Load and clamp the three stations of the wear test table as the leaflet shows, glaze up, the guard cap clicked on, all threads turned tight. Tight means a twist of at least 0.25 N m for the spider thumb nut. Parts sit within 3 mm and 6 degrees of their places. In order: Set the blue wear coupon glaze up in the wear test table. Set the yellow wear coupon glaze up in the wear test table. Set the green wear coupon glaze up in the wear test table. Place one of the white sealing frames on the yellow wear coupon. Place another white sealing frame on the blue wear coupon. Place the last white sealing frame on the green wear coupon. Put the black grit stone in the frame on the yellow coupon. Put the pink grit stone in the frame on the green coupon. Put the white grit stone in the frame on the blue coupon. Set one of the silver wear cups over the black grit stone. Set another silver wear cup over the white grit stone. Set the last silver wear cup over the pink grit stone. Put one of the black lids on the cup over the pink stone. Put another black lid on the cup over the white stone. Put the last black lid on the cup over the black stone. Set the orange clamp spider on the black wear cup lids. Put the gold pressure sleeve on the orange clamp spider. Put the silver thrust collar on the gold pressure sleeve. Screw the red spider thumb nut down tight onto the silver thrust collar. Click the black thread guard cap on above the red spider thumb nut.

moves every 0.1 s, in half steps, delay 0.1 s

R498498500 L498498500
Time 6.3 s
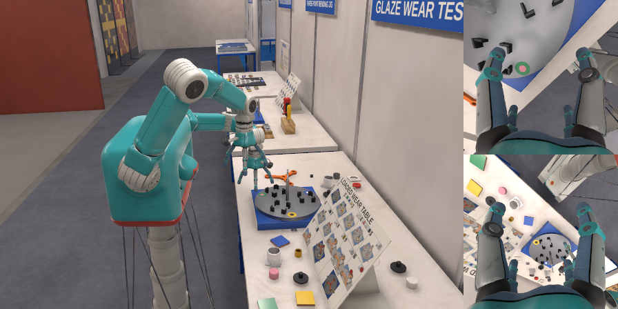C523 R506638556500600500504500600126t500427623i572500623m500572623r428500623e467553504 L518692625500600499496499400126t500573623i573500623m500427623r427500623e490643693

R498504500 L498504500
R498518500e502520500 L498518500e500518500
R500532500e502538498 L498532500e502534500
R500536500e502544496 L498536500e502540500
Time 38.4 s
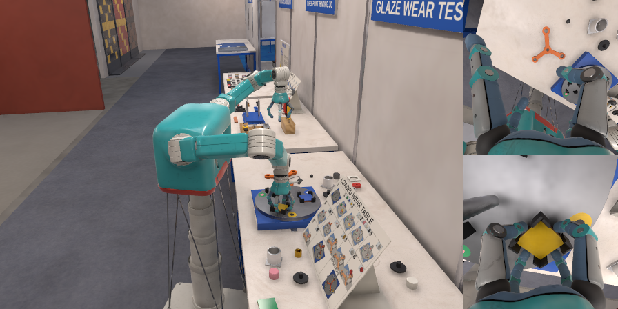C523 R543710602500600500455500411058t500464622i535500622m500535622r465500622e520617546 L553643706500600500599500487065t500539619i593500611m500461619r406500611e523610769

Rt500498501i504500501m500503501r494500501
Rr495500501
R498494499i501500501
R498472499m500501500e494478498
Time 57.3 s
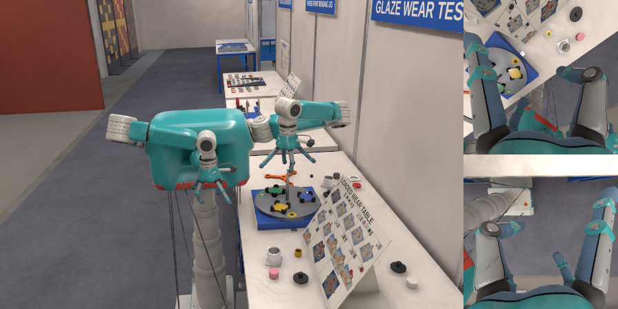C523 R474668551500600500432501427065t500461620i595500610m500539620r408500612e402601553 L543643556500600500513500401065t500539619i595500609m500461619r405500610e596610601

R468482501r496500496 L527480506500504500500
R436468499 L552468505500510500500
R408460503 L582460505500514500500
R388454500 L603458509500518500500
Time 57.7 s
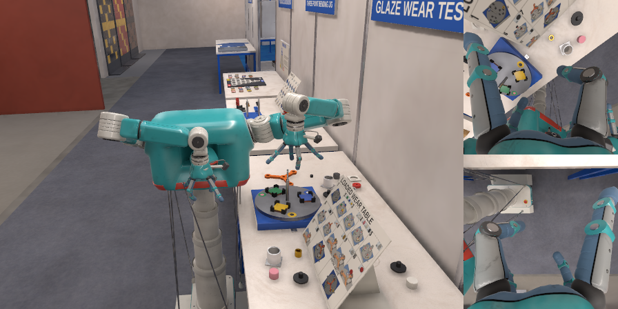C523 R464664551501600500432500427065t500461620i595500610m500539620r408500612e395599553 L551638557500600500508500400068t500540620i595500610m500459620r405500610e598610605

R377454499 L614458511500522500500
R372456499e375482536 L619462510501524498500
R370460500e377486547 L622468509501526498500
R371464501e382496555 L622474509500526500500
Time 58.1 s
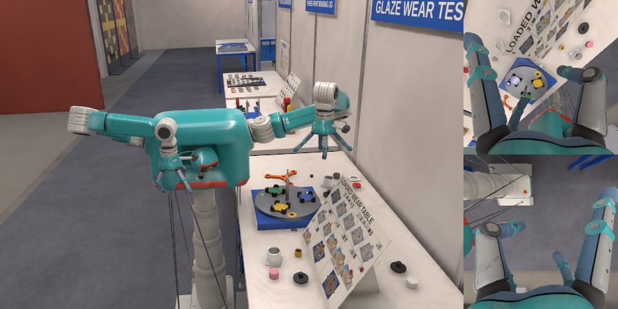C523 R437654550501600500432500427065t500461620i595500610m500539620r408500612e369594558 L577630558499600500491500400068t500540620i595500610m500459620r405500610e601608618

R372466499e388504564 L623482512500528500500e501488532
R371468498e394510573 L625494513501530498500e498490525
R369472497r498500498e402514580 L623514512501530498500
R372476499e414516583 L615538509500530500500
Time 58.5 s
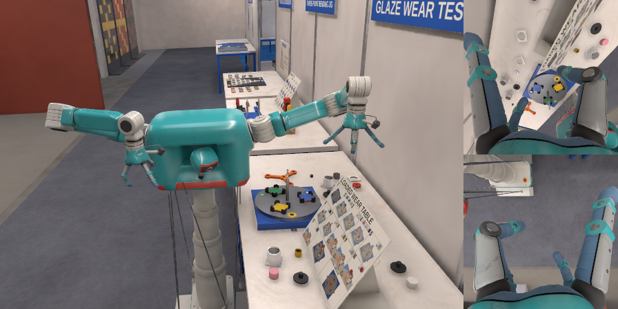C523 R409648550501600500432500427065t500461620i595500610m500539620r408500612e343595572 L604628560499600500471500404068t500540620i595500610m500459620r405500610e601606625

R381478500 L597568507498530499500
R396482500r498500498 L575594505499532497500
R420486499 L552610504501532498500
R446490499 L534618503500530500500
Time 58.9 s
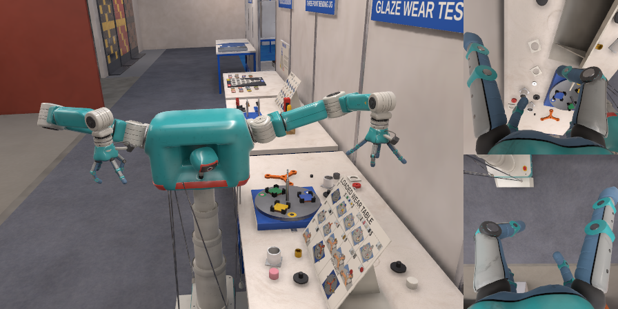C523 R384644549501600500432500427065t500461620i595500610m500539620r410500613e327599590 L623645561500600501450500414068t500540620i595500610m500459620r405500610e602608628

R472492499r496500497 L522622502498530499500
R493496500 L513622501497530501500
L509622501499528502500
Rr497500497 L504624500500526500500
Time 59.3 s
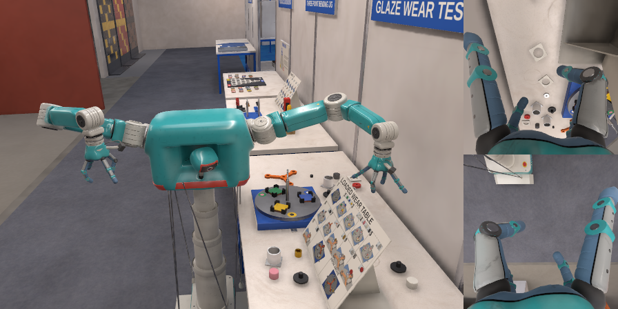C523 R379643549500600500432500427065t500461620i595500610m500539620r407500612e324600595 L628672561500600500432500427068t500540620i595500610m500459620r405500610e603611629

Rr497500497 L502624501500524500500
Rr497500497 L501620503500522500500
L501606503498518499500
L499592502498514499500
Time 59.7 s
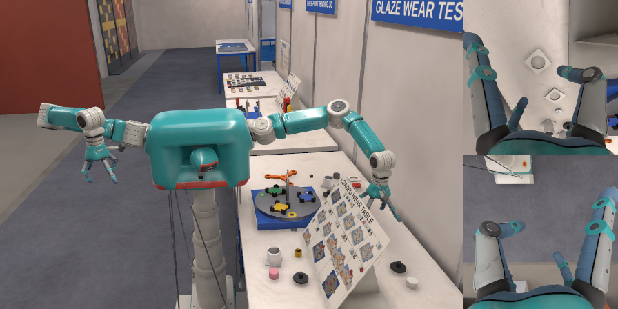C523 R379643549500600500432500427065t500461620i595500610m500539620r407500611e324600595 L628699561500600501420500440068t500540620i595500610m500459620r405500610e604617624

L500568500499510502500
L500544500499506502500
L499520502
L499504502
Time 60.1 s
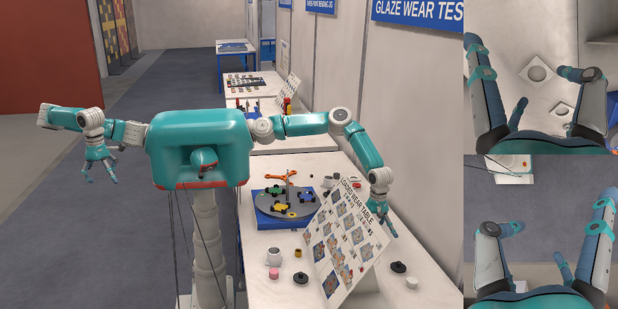C523 R379643549500600500432500427065t500461620i595500610m500539620r407500611e324600595 L628713561499600500416499445068t500540620i595500610m500459620r405500610e605623620

hold
hold
hold
L502500501
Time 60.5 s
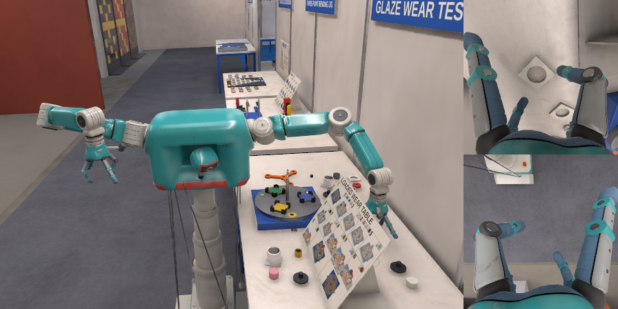C523 R379643549500600500432500427065t500461620i595500610m500539620r407500611e324600595 L628713561499600500416500445068t500540620i595500610m500459620r405500610e605624620

L509518501
L514538500
L510540499
L504530500
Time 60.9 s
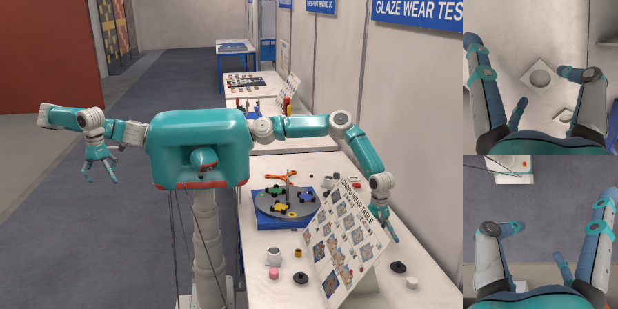C523 R379643549500600500432500427065t500461620i595500610m500539620r406500611e324600595 L630719561499600500416500445068t500540620i595500610m500459620r405500610e605627618

L501522503
L499516502
L499512502
L502508501t500497498i501500499m500505496r499500499
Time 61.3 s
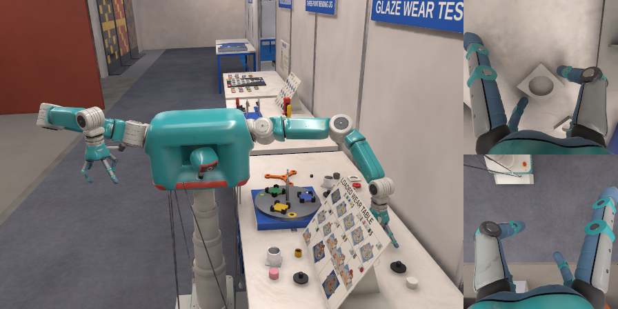C523 R379643549500600500432500427065t500461620i595500610m500539620r406500611e324600595 L630724561499600500416500445068t500540620i595500610m500459620r405500610e605630616

L502504501t500494495m500506495
Rr497500497 L499506502t500493494m500505495
L499508502m500504495
L500506500
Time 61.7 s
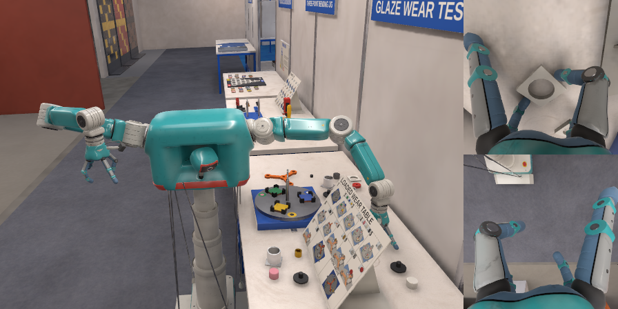C523 R379643549500600500432500427065t500461620i595500610m500539620r406500611e324600595 L631726561500600500416500445055t500534615i595500610m500466615r405500610e605631616

Lt500499500m500501500
Lt500500503i501500499m500504500r499500499
Lt500496503i499500501m500509499r502500501
Lt500494501i496500503m500512496r505500504
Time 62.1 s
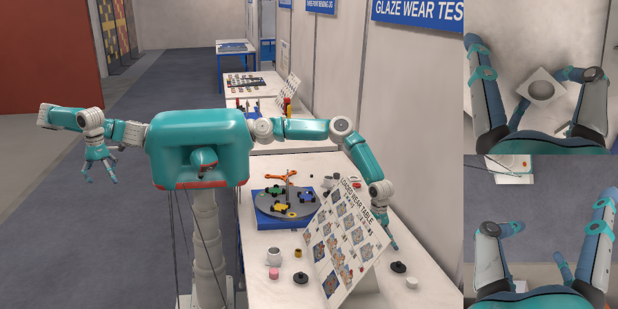C523 R379643549500600500432500427065t500461620i595500610m500539620r406500611e324600595 L630726561499600499416499445054t500534615i594500610m500467614r406500610e605632615

Li494500505m500510497r506500504
Lt500492496i494500504m500510494r504500503
Li495500504r502500502
Li495500503
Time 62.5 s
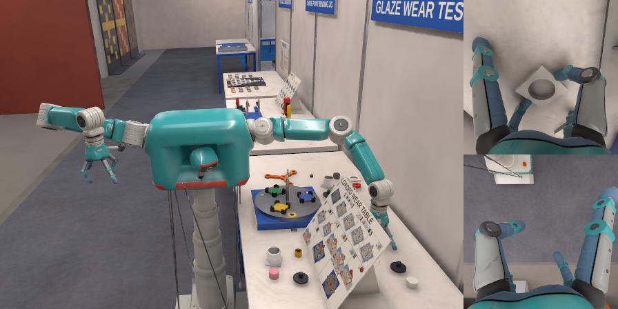C523 R379643549500600500432500427065t500461620i595500610m500539620r406500611e324600595 L630726561499600499416499445051t500534615i588500615m500470613r414500617e605632615

Li495500503m500509496r501500500
L501498503
L501472503i494500504m500509497r503500502
L501440503t500491497r506500503
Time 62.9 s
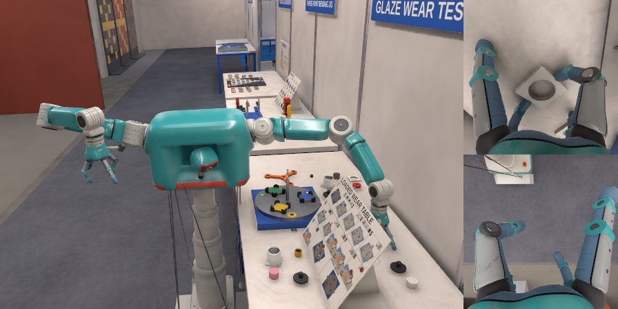C523 R379643549500600500432500427065t500461620i595500610m500539620r406500611e324600595 L631725561500600500416499445051t500534615i585500617m500469612r415500617e605632615

L500410500
L499400502
L499412502r504500502
L500436500r505500502
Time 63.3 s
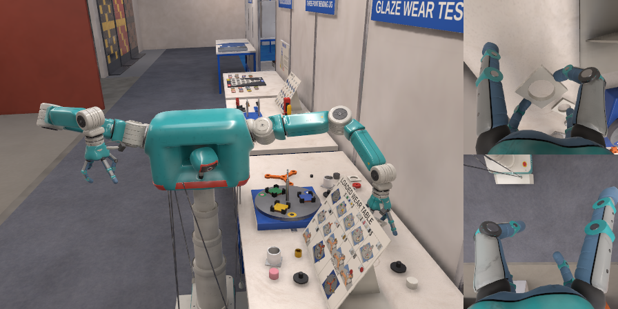C523 R379643549500600500432500427065t500461620i595500610m500539620r406500611e324600595 L631707561500600500416500445051t500533615i581500620m500469612r420500620e605623621

L500466500
hold
hold
hold
